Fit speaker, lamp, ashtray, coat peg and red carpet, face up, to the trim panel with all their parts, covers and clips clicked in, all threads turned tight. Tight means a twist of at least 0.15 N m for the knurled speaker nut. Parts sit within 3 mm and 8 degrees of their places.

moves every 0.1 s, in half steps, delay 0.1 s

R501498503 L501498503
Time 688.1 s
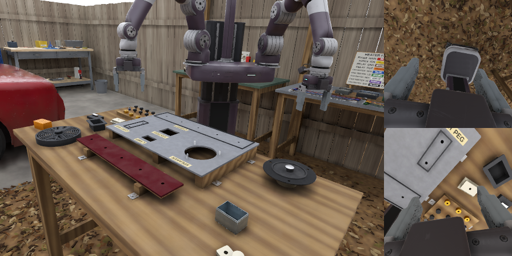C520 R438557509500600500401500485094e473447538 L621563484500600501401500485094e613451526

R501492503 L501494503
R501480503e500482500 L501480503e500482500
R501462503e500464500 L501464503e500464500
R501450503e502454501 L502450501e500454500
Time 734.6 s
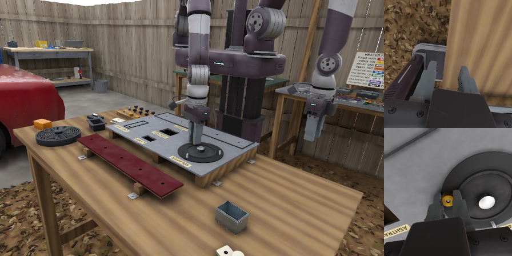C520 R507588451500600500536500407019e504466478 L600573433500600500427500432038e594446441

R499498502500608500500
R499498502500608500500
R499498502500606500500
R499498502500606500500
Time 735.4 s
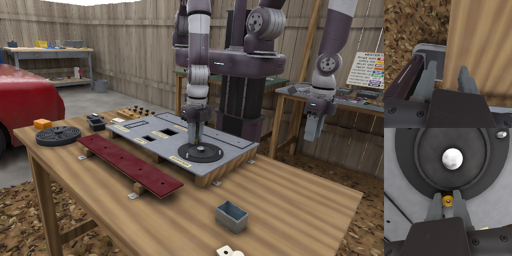C520 R508588451500600500407500464019e504466478 L600573433500600500427500432038e594446441

R499498502499608502500
R499498502499608502500
R499498502500606500500
R499498502500608500500
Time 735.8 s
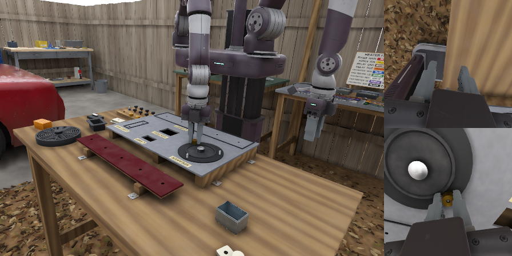C520 R508588451500600500409500541019e504466478 L600573433500600500427500432038e594446441

R499498502500606500500
R499498502500608500500
R499498502500608500500
R499498502500608500500
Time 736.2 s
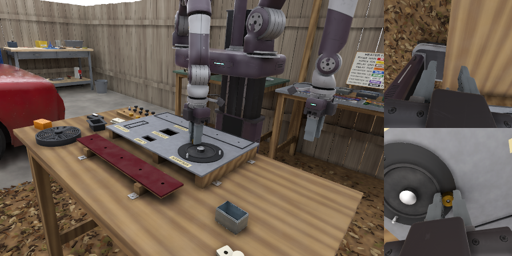C520 R508588451500600500464500593019e504466478 L600573433500600500427500432038e594446441

R499498502500608500500
R499498502499608502500
R499498502499606502500
R499498502500606500500
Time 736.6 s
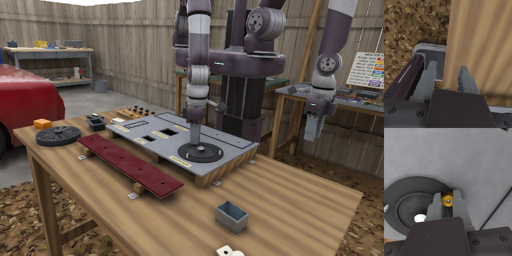C520 R508588451500600500541500591019e504466478 L600573433500600500427500432038e594446441

R499498502500606500500
R499498502500582500500
R499498502500542500500
hold
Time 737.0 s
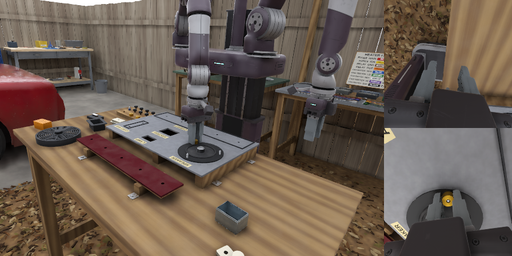C520 R508588451500600500588500548019e504466478 L600573433500600500427500432038e594446441

hold
R499498502500500500511
hold
R499498504500492500500
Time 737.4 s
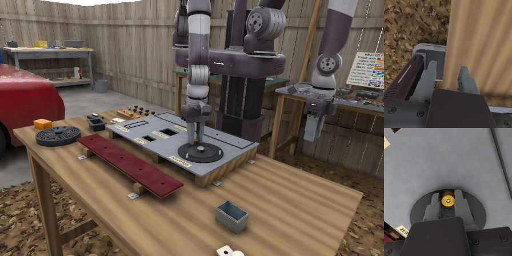C520 R508588451500600500589500546030e504466478 L600573433500600500427500432038e594446441

R499500504500456500500
R499500502500418500500
R499498502500398500500
R499498502500392500500
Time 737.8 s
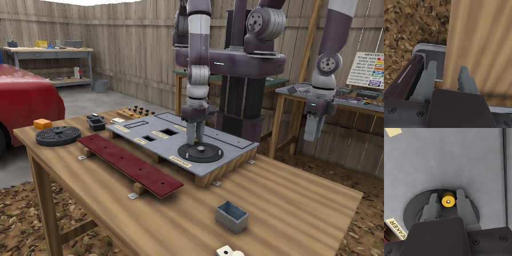C520 R508588451500600500564500577030e504466478 L600573433500600500427500432038e594446441

R499498502500394500500
R499498502501392498500
R499498502501392498500
R499500502500394500500
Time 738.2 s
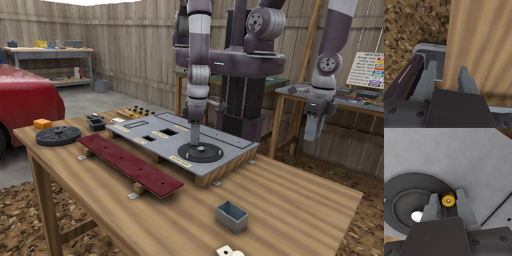C520 R508588451500600500491500600030e504466478 L600573433500600500427500432038e594446441

R499500502500392500500
R499500504500392500500
R499498504500394500500
R499498502500394500500
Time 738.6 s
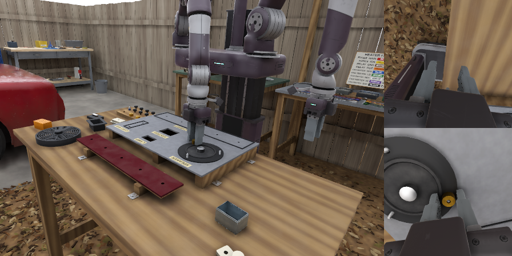C520 R507588451500600500423500563030e504466478 L600573433500600500427500432038e594446441

R500498500500394500500
R499498502500394500500
R499498502500392500500
R499500502500394500500
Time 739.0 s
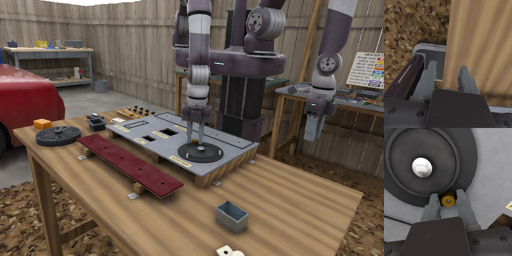C520 R508588451500600500400500491030e504466478 L600573433500600500427500432038e594446441

R499500502500392500500
R499498502500394500500
R499498502500394500500
R499498502500392500500
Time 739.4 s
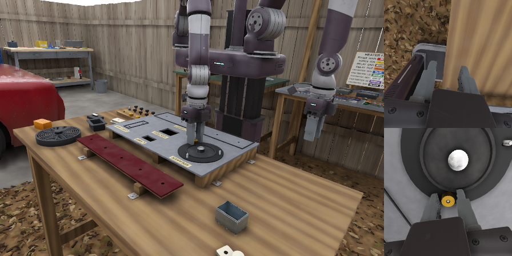C520 R508588451500600500436500423030e504466478 L600573433500600500427500432038e594446441

R499498502500394500500
R499498502500394500500
R499500502500392500500
R499500502500392500500
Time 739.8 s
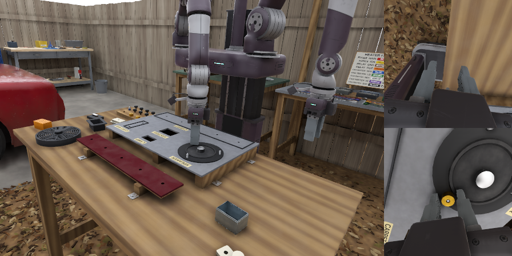C520 R508588451500600500509500400030e504466478 L600573433500600500427500432038e594446441

R499498502500392500500
R499498502500394500500
R501498503500394500500
R501498503500400500500
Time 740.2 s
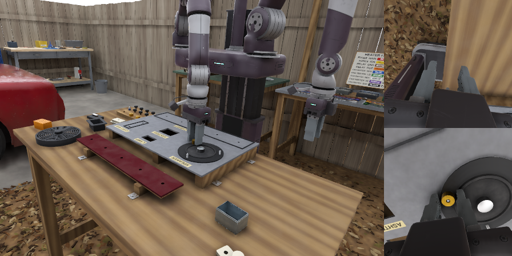C520 R508588451500600500577500436030e504466478 L600573433500600500427500432038e594446441

R499498502500434500500
hold
hold
hold
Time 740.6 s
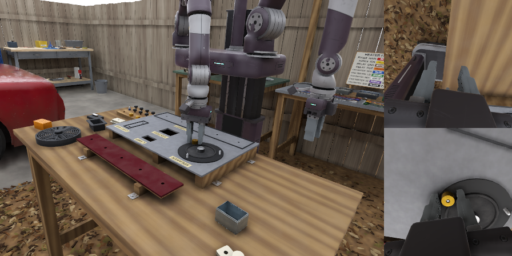C520 R508588451500600500595500470030e504466478 L600573433500600500427500432038e594446441

R499500504500500500471
hold
R499498502
hold
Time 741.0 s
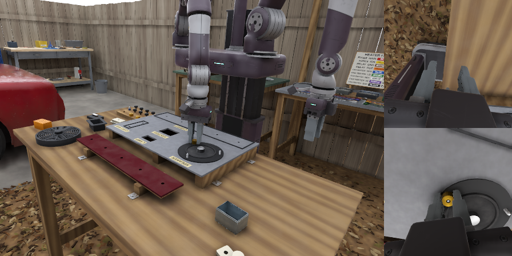C520 R508588451500600500595500470019e504466478 L600573433500600500427500432038e594446441

R499498502500524500500
R499498502500564500500
R499498502500594500500
R499498502500604500500
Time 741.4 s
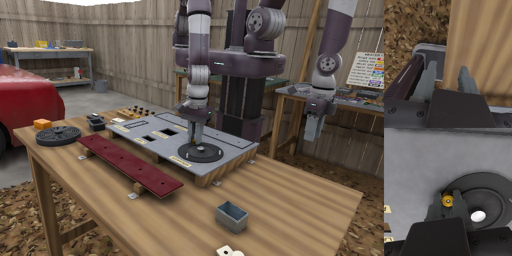C520 R508588451500600500576500435019e504466478 L600573433500600500427500432038e594446441

R499498502500606500500
R499498502500606500500
R499498502499604502500
R499498502499604502500
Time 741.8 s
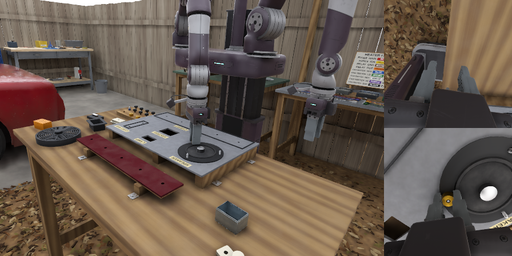C520 R508588451500600500509500400019e504466478 L600573433500600500427500432038e594446441

R499498502500604500500
R499498502498608499500
R499498502498608499500
R499498502500606500500
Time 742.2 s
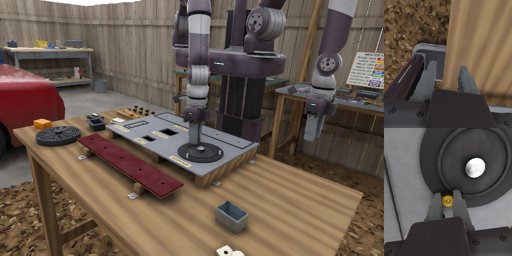C520 R508588451500600500437500422019e504466478 L600573433500600500427500432038e594446441

R499498502500606500500
R499498502500606500500
R499498502500604500500
R499498502500606500500
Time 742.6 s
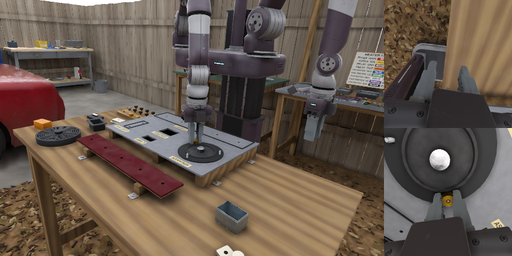C520 R508588451500600500401500489019e504466478 L600573433500600500427500432038e594446441

R499498502500604500500
R499498502500606500500
R499498502499604502500
R499498502499606502500
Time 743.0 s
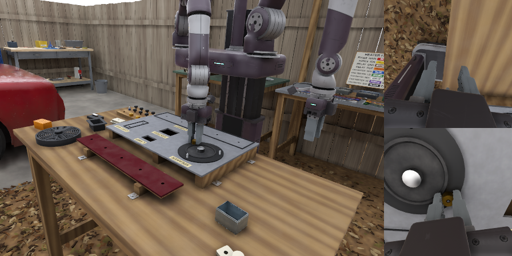C520 R508588451500600500421500561019e504466478 L600573433500600500427500432038e594446441

R499498502500604500500
R499498502500606500500
R499498502500582500500
R499498502500542500500
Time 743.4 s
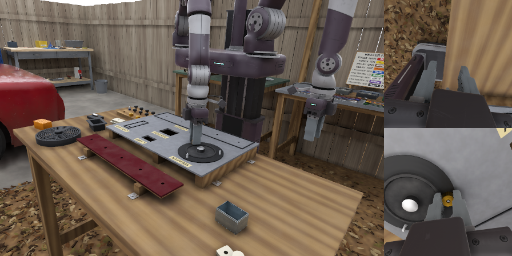C520 R508588451500600500479500598019e504467478 L600573433500600500427500432038e594446441

hold
hold
R499498502500502500519
hold
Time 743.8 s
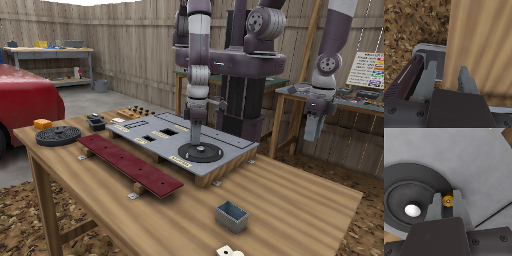C520 R508588451500600500484500599019e504467478 L600573433500600500427500432038e594446441

hold
hold
R499496504
R498478506
R491458512500496500500
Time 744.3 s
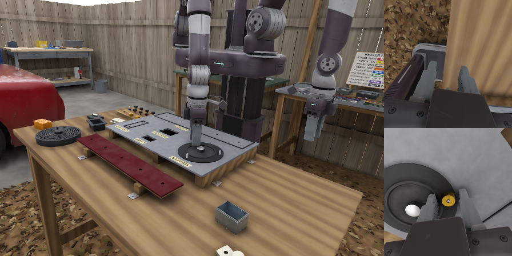C520 R507588451500600500485499599038e504465478 L600573433500600500427500432038e594446441

R474454533500482500500
R456466558500470500500
R446484571500464500500
R443498574500462500500
